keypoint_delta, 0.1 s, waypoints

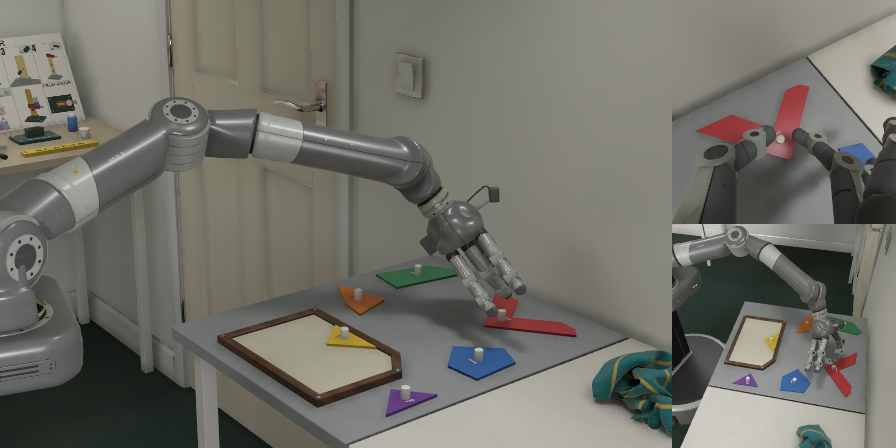R 291 740 1854, 62 78 -10, -2 -11 -99, 21, tips 0 -23 176, 30 124 157, 0 21 178, -30 122 159. Camera 812, 0 32 95, 100 0 0

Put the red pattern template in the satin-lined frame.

R499532500501500496501500505t500500500i500500500m500500501r500502498
